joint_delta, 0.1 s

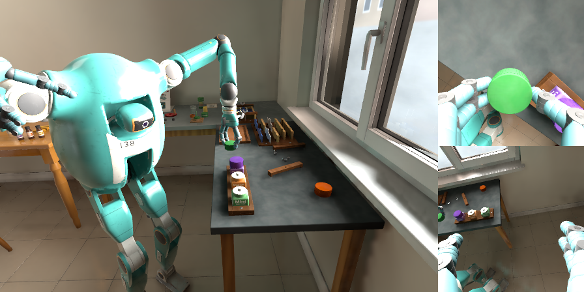R joints 12 81 58 139 115 -82 114, 318 -265 427, 57 52 -64, 59 -80 -12, 126, tips 0 -75 146, 12 74 147, -12 74 147. L joints 36 111 -50 141 -100 56 39, 258 375 95, 1 1 -100, 97 -23 0, 47, tips 0 32 145, 12 -33 146, -12 -32 146. Torso joints 456. Base. Camera 851 -380 523, -60 68 -41, 76 64 -5

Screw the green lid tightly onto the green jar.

L569397558463545638718485t500474491i500523494m500522494 B500500500
